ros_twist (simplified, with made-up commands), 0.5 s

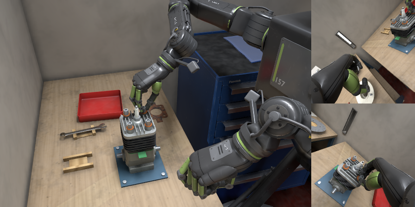R 437 -223 202, 16 1 -99, 99 3 16, 3, tips 14 38 124, 24 56 125, 5 55 125, -10 43 56, -22 42 51. L 434 135 233, 0 0 -100, -92 39 0, 18, tips 17 -23 106, 17 -70 108, 6 -44 74, -10 -40 66, -21 -39 60. Base. Camera 666 439 706, -31 -76 -57, -93 38 0

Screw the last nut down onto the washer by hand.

right_twist: {linear: {x: 0.002, y: 0.004, z: 0.000}, angular: {x: 0.15, y: 0.24, z: -2.10}}
right_gripper: {position: 0.000}
right_thumb: {thumb_x: -0.004, thumb_y: 0.003, thumb_z: 0.000}
right_index: {index_x: 0.002, index_y: 0.005, index_z: 0.003}
right_middle: {middle_x: 0.000, middle_y: 0.000, middle_z: 0.000}
right_ring: {ring_x: 0.000, ring_y: 0.000, ring_z: 0.000}
right_little: {little_x: 0.000, little_y: 0.000, little_z: 0.000}
left_twist: {linear: {x: 0.001, y: 0.003, z: -0.001}, angular: {x: 0.00, y: 0.00, z: 0.00}}
left_gripper: {position: 0.018}
left_thumb: {thumb_x: 0.000, thumb_y: 0.000, thumb_z: 0.000}
left_index: {index_x: 0.000, index_y: 0.000, index_z: 0.000}
left_middle: {middle_x: 0.000, middle_y: 0.000, middle_z: 0.000}
left_ring: {ring_x: 0.000, ring_y: 0.000, ring_z: 0.000}
left_little: {little_x: 0.000, little_y: 0.000, little_z: 0.000}
cmd_vel: {linear: {x: 0.000, y: 0.000}, angular: {z: 0.000}}
